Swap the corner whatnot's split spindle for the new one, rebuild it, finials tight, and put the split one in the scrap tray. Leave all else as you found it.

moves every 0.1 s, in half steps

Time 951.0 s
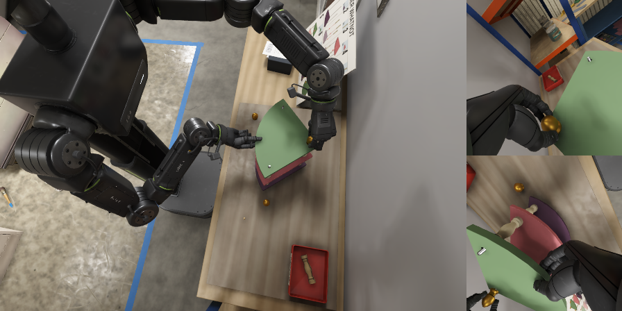C570 R509678327600497508502600508007t513531604i519550605m505551605r491536547l482535543e415680276 L548670322500600500490500600020t513479604i521447606m505447605r492466548l482466543e498615399

Re502500501 L495498504500398500500e503410526
L493498504498384501500t500502500i499498500m500498499
L491498505496382501500t501502500i499498500m500498500e499426490
L492498502496376501500t500504500i499496500m500496500
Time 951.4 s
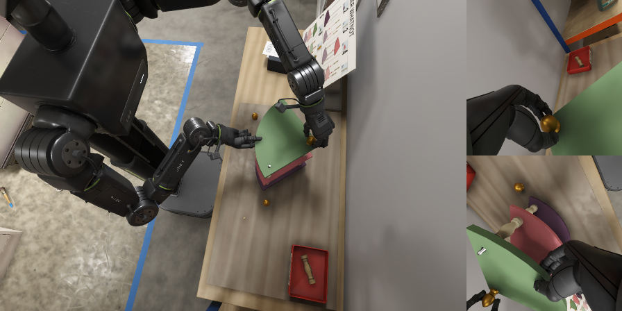C570 R509678327600497508503600508007t513531603i519550605m505552605r491536547l482535543e415680276 L548670323500600501438499578025t513481605i520443606m505443605r492467549l482466544e498601402

L496498501498366501500t500508500i499488499m500491500r500500502l500501502
L500496500497360497500t500505500m500491499r500499504
L500496500499356496500t500499500i500498499m500497500l501502503e497506407
L499496498499358496500i500504500m500502500r500500503
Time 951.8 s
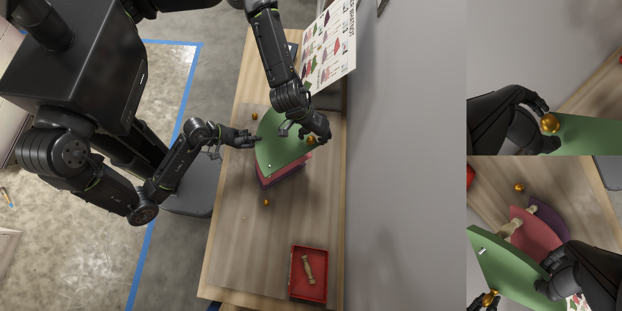C570 R509678327600497508503600508007t513531603i519550605m505552605r491536547l482535543e415680276 L548670323499600500403499525040t513486605i519433606m505435605r492466551l482467546e498599393

L497496497501370498500t500494500i501504500r500500503l500500504e485512386
L495496497502408499500t500494500i500505500m500505500
Li500506500m500504500
L494498502500480500500t500496500m500504500
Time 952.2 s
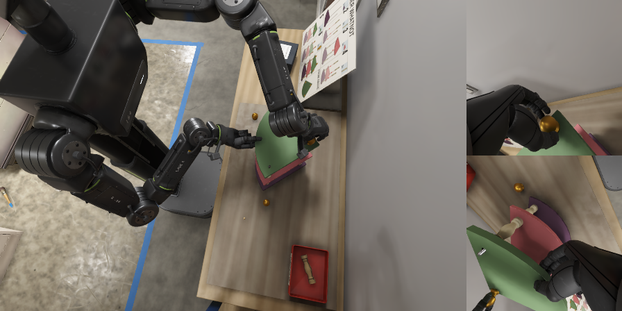C570 R509678327600497508503600509007t513531603i519550605m505552605r491536547l482535543e415680276 L548670323500600500408500460027t513479605i520440605m505440605r492466555l482467550e496600379

Lt500496500i500506500m500504500
Lt500496500i500506500m500504500
Lt499501500i500501500m500504500
Lt499498499i500502499m500501500
Lt500493498i499504498m500502499l501500499
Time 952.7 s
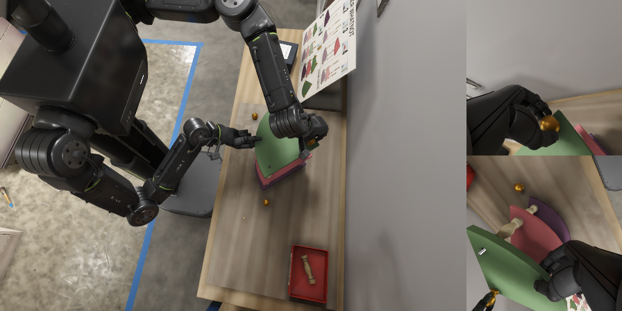C570 R509678327600497508503600508007t513531603i519550605m505551605r491536547l482535543e415680276 L548670323500600499410500457022t513478605i520444606m505444605r492466555l482467550e496600379

L496498501500530500500t501488497i499507498m500503498r500500497l501500498
L499498502500574500500t501487496m500505498e510484559
L501498504500612500500t501488497i499507498l501500498
L501498504500632500500r499500498l500500498e510488601
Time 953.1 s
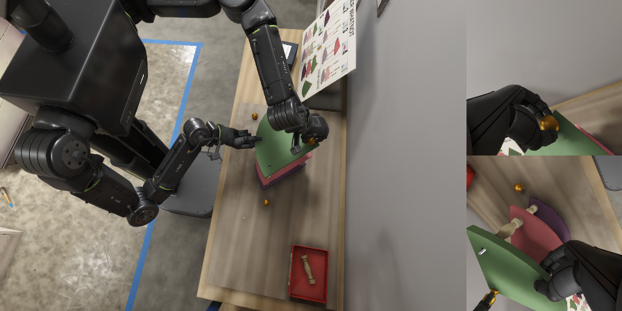C570 R509678327600497508503600508007t513531603i519550605m505552605r491536547l482535543e415680276 L548670323500600500401500486020t513477604i520445605m505444605r492466552l483467548e497598386

L499498504500638500500r499500498
L499498502499638498500m500503499r500500498l500500498e502502581
L499498502498632499500
L501498502497626497500t499488497r500500498l500499498
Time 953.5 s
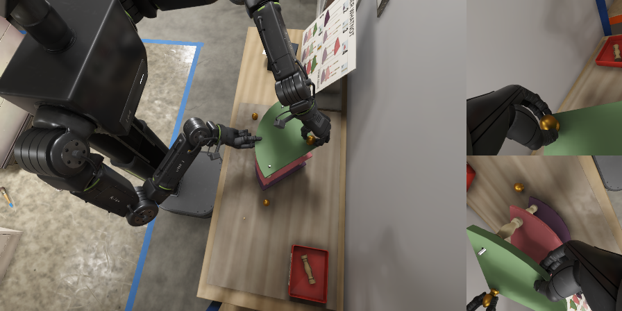C570 R509678327600497508502600508007t513531603i519550605m505551605r491536547l482535543e415680276 L548670323499600501418498557020t514476604i520444605m505444605r492466550l482467546e498598399

Rt504516493 L502496499497620497500
L502496499498624499500e497606505
L501498502496622499500m500504499r500499498l500499498
L499498502494592502500
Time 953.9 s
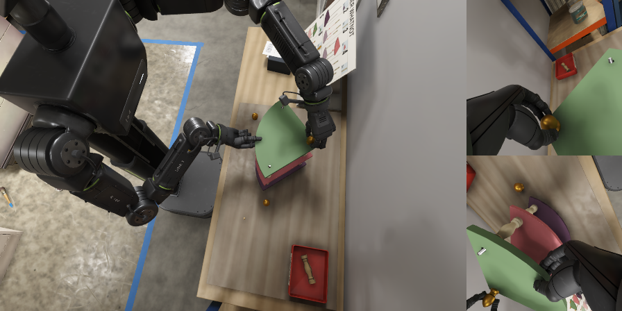C570 R509678327600497508503600508007t513531603i519550605m505552605r491536547l482535543e415680276 L548670323500600502463498593020t514477605i520445605m505444605r492466549l482466545e498611402

L499498502494544500500t499492498i499505499m500503499r500500499l500500499
L497498503498476501500t500498500i500502500m500501500r500501501l500500501
L497498503500422500500t500501500i500499500m500499500e503452532
L494498502500392500500t500502500i500499500m500499500l500500501
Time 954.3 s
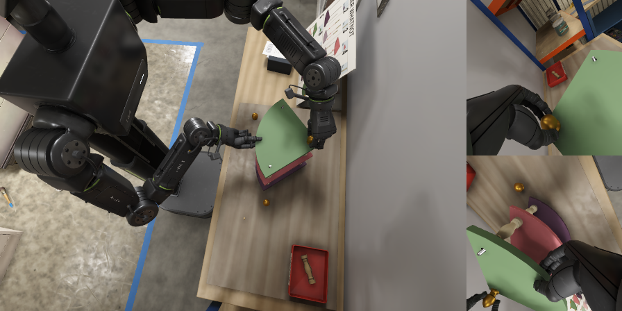C570 R509678327600497508503600508007t513531603i519550605m505551605r491536547l482535543e415680276 L548670323500600501475499597022t514478605i520443606m506443605r492466548l482465544e498613402

L494498502498382501500t500502500i500498500m500498500e501424510
L492498500496378499500t500503500i500498500m500497500
L494496500496370499500t500507500i500494500m500494500r500500501l500500501
L497496497498362499500t499507500i499492500m500493500r500500503l501501503
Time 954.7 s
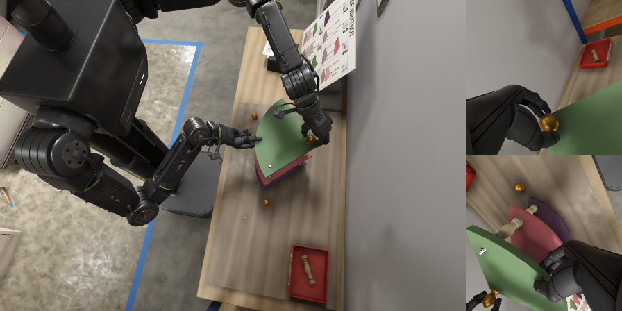C570 R509678327600497508503600508007t513531603i519550605m505551605r491536547l482535543e415680276 L548671324499600501421498561029t514481605i520440606m506440605r492466549l481466545e498602402

L499496498497358497500t499502500i499497500m500497500l500500503
L501496498499358496500t499499500i500502500m500502500r500501503
L499496498499358498500t499497500i500501500m500501500r500500504l500501503e489502380
L496496499502384499500t499493500i500506500m500505500l501501503e483486388
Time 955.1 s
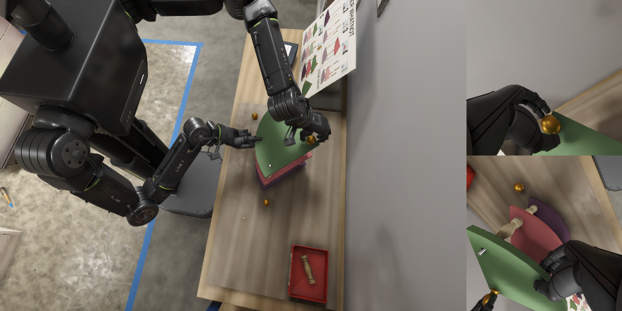C570 R509678327600497508502600508007t513531603i519550605m505551605r491536547l482535543e415680276 L548670324500600499401499489033t513483605i520438606m506438605r492467553l481466548e498603389

L494496500502424499500i500506500m500505500
Lt500495500
Lt500500499i500506500m500505500
Li500506499m500505500
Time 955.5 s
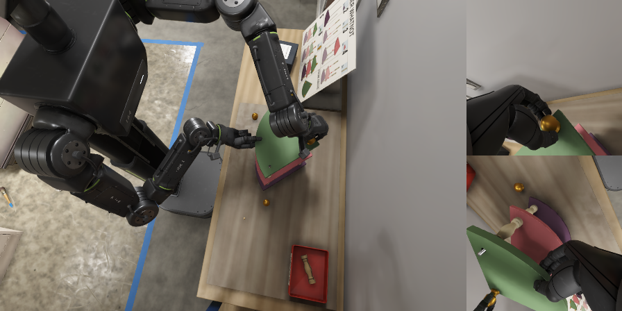C570 R509678327600497508503600508007t513531603i519550605m505551605r491536547l482535543e415680276 L548670323500600499409500458023t512479605i520443606m506443605r492467555l482467550e496601380

Li500502499m500505500
Lm500503500
Lt501495499i499503499m500501499l500500499
Lt501490498i499506499m500502498r500499498l500500498
Lr500500497
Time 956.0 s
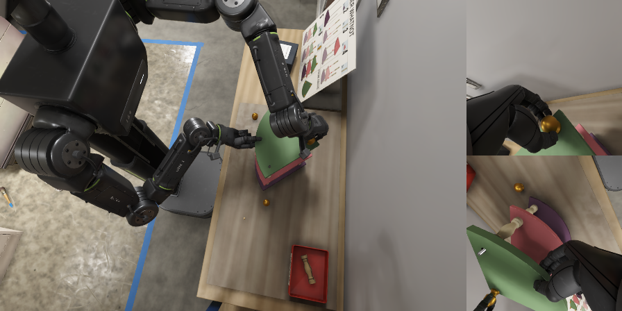C570 R509678327600497508502600508007t513531603i519550605m505551605r491536547l482535543e415680276 L548670323500600500410500457021t512479604i520445605m506445605r492466554l482467549e496601379

Lt501492499m499503499l501500498
L496498499r500500498l501500498
Lr500500498
Lm500504499r500500498l500500498
hold
Lt501492498r500500498l500500498
Lr500500498
L498498501500510500500t501491498i499506498m500504498l500500498e501494502
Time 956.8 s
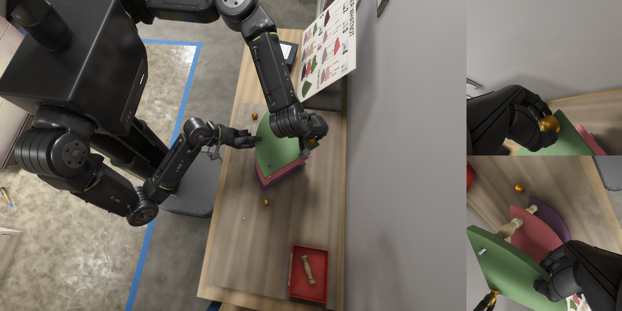C570 R509678327600497508502600508007t513531603i519550605m505551605r491536547l482535543e415680276 L548670323500600500410500457020t512478604i520445605m505445605r492467550l482467545e496601379

L499498502500548500500r500499498l500499498e506482536
L501498502500590500500i499507498
L501498502499622498500
L501498502499634498500t501490498m500504499r499499499l500499499e509492597
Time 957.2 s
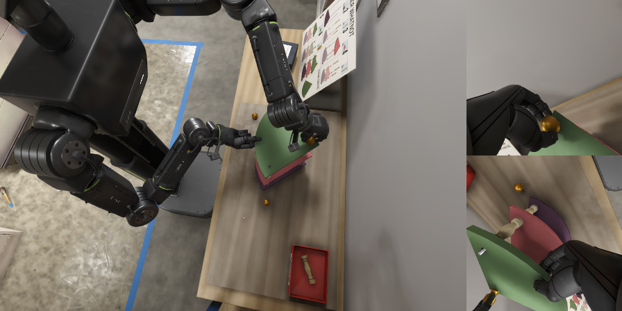C570 R509678327600497508503600508007t513531603i519550605m505551605r491536547l482535543e415680276 L548670323500600500400500493020t512479604i520446605m505446605r492466548l482466543e498598388

L501498502498638499500t501489497
L498498501498636501500
Rt502516493 L500498500498630499500t500489497r500499500
L500498500497622497500m500504498
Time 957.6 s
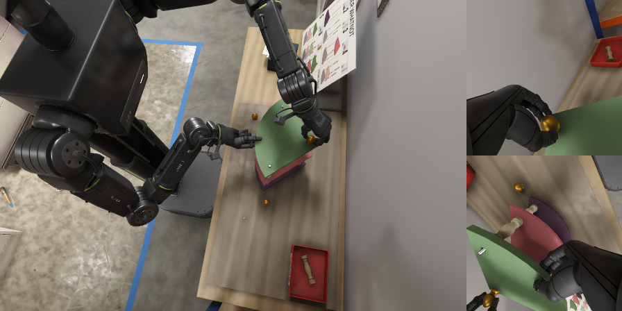C570 R509678327600497508502600508007t513531603i519550605m505551605r491536547l482535543e415680276 L548670323498600501422498563020t513478604i520446605m505446605r491465547l482465543e498599400

L500496500497622497500
L500498500498626499500
L498498501496612499500
L497498503494576500500
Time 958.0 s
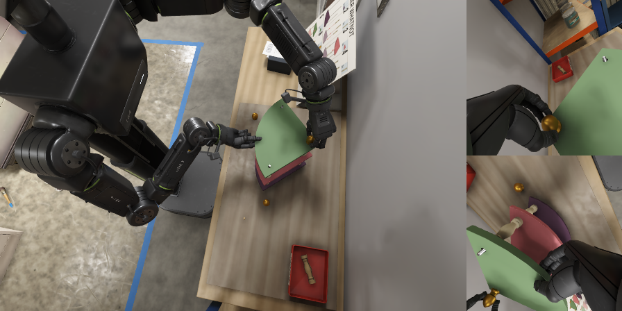C570 R509678327600497508502600508007t513531603i519550605m505551605r491536547l482535543e415680276 L548670323500600502478498597020t514478604i520446605m505447604r492464547l482465542e498612401

L497498503496516501500t499494499i499504499m500502500
L497498503500452500500t499500500i499500500m500500501
L495498504500406500500t500501500i500499500m500499500
L495498504498386501500t500502500i500498500m500499499
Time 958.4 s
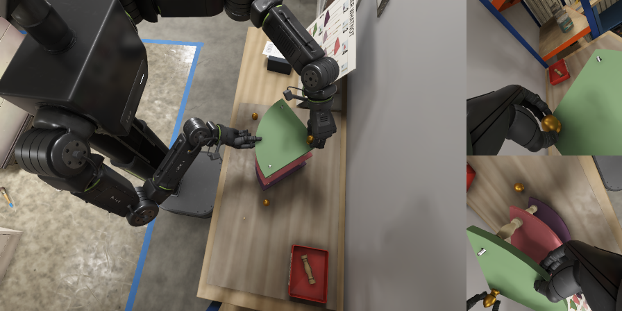C570 R509678327600497508502600508007t513531603i519550605m505551605r491536547l482535543e415680276 L548670323500600501477499597022t513479604i520444606m505445605r492464547l482465542e498611403

L492498502496380501500t501502500i500498500m500498499e501436502
L492498502496374501500t500503500i500498500m500497500e501460481
L494496500498366499500t500507500i500491499m500491500r500500502l500501503
L498496499499360498500t499505500m500490500r500501503
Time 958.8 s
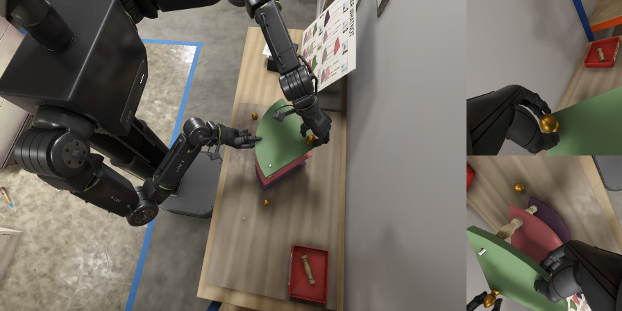C570 R509678327600497508502600508007t513531603i519550605m505551605r491536547l482535543e415680276 L547671324499600501417498555030t513483604i520440606m505441605r492464547l482465543e498602402

L501494498499358496500t499500500i500498500m500496500l501502503e500504411
L499496498499358498500m500502500r500501505l500501504e494504391
L498498499501366498500t500496500i500502500m500502500r500501506l501501505e485490380
L496496499501400498500t500495500i500505500m500504500l500500504e484488400
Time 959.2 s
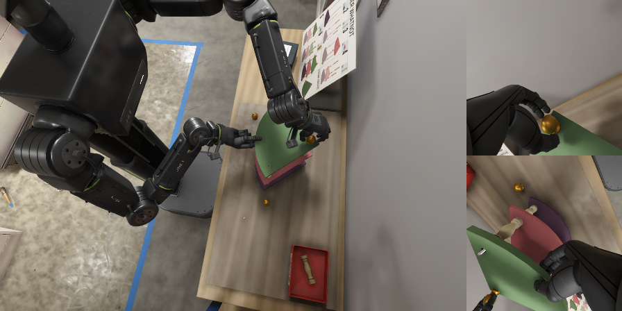C570 R509678327600497508502600508007t513531603i519550605m505551605r491536547l482535543e415680276 L548670324499600499400499491034t513483604i520437605m505437605r492466552l482467547e498602387

L496494499501440498500i500505500m500504500e486484435
Lt500496500
Lt500497500i500505500m500504500
Lt500497500i500505500m500504500
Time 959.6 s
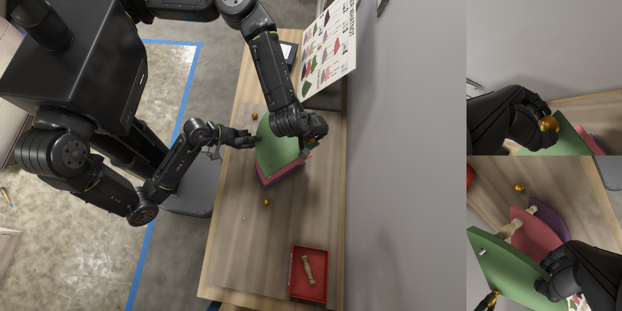C570 R509678327600497508502600508007t513531603i519550605m505551605r491536547l482535543e415680276 L548670323501600499410500457024t513479604i520443605m505441605r492466556l482467550e496600379

Lt500501500i500505500m500504500
Li500501500m500504500
Lt500499500i499502500m500499500
L496500501500524500500t500493499i499504499m500501499r500500499l500500499
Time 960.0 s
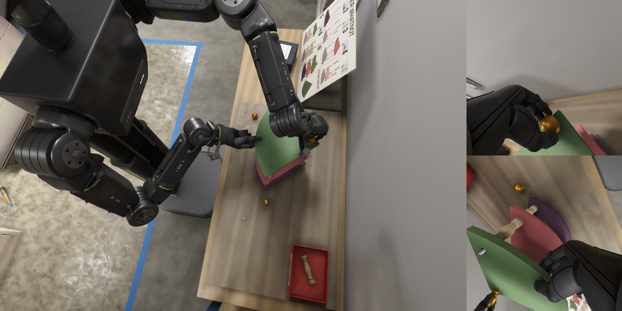C570 R509678327600497508502600508007t513531603i519550605m505551605r491536547l482535543e415680276 L548670324501600499410500457023t513480604i520445606m505444605r492466556l482467550e496600379

L499500502500566500500t501489497i499506498m500503498r500500497l500500498
L499500502500604500500t500491498m500504499l501500498
L499498502500628500500m500504499l501500498
L499498502500638500500t500490498i499506499r500500498l501499498
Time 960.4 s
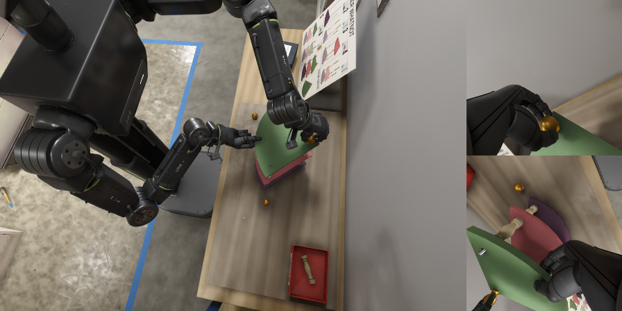C570 R509678327600497508503600508007t513531603i519550605m505551605r491536547l482535543e415680276 L548670323500600500400500500020t513478604i520446605m505445604r492466553l482467548e498598390

L499498502500642500500t500489497m500504499r500500498
L499498502499640498500t499488497i499507498r500500498l500500498
L499498502497632497500r500500498l500500498
L501498502495626497500r500500498
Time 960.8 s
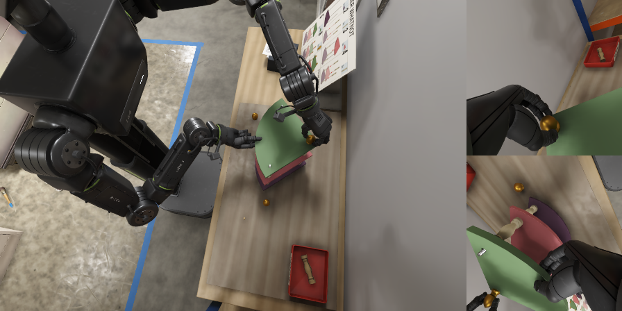C570 R509678327600497508502600508007t513531603i519550605m505551605r491536547l482535543e415680276 L548670323499600502428498569020t514477604i520446606m505445605r492466551l482467546e498601402

R498498501500500500500 L501498502496624499500m500505498r500500498l500500498
L501498502496622499500
L499498502496592499500
L498498501496550499500t499491498i499505499m500503499r500499499l500499499
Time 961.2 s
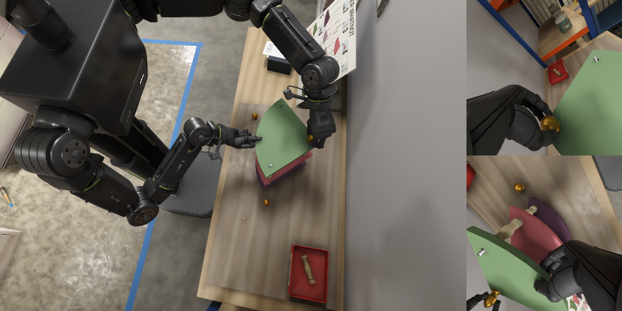C570 R509678327600497508502600508007t513531603i519550605m505551605r491536547l482535543e415680276 L548670324500600502478498598020t514478604i520446605m505445604r492466549l482466544e498613401

L497498503498482501500t499497500i500502500m500501500r500499500l500499500e501488510
L497498503500426500500t500501500i500499500m500499500r500500501l500500501
L497498503498394501500t500501500i500499500m500498500
L495500504496384501500t500502500i500498500m500498500
